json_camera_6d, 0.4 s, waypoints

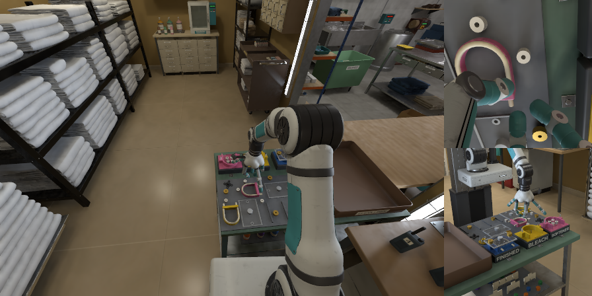R 155 138 912, 0 77 63, 84 -34 42, 24, tips 0 -20 147, 113 -36 129, 12 17 146, -12 16 146, -112 -36 129. Base. Camera 1673, 0 -72 -70
{"arm": {"position": [0.155, 0.138, 0.912], "rotation": [-0.538, -0.537, 0.650, 0.843, -0.339, 0.418], "gripper": 0.024, "thumb": [0.000, -0.020, 0.147], "index": [0.113, -0.036, 0.129], "middle": [0.012, 0.017, 0.146], "ring": [-0.012, 0.016, 0.146], "little": [-0.112, -0.036, 0.129]}, "base": [0.000, 0.000, 0.000]}

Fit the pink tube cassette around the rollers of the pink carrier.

{"arm": {"position": [0.188, 0.187, 0.890], "rotation": [-0.135, -0.626, 0.768, 0.990, -0.049, 0.134], "gripper": 0.024, "thumb": [0.000, -0.020, 0.147], "index": [0.113, -0.036, 0.129], "middle": [0.012, 0.017, 0.146], "ring": [-0.012, 0.016, 0.146], "little": [-0.112, -0.036, 0.129]}, "base": [0.000, 0.000, 0.000]}
